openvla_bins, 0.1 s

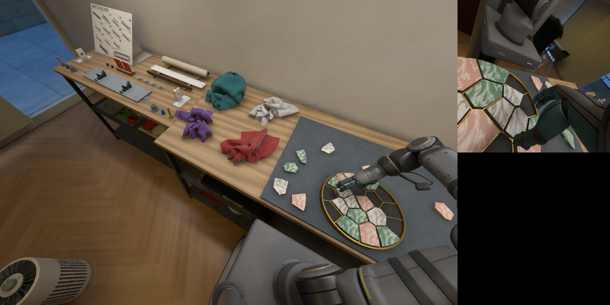R 434 124 593, 0 57 82, -99 10 -6, 61, tips 13 3 105, 18 76 105, 3 76 105. Base. Camera 635, 0 -57 -82

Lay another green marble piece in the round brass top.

128 128 128 128 128 128 194 128 128 128 128 128 128 128 128 128 122 116 128
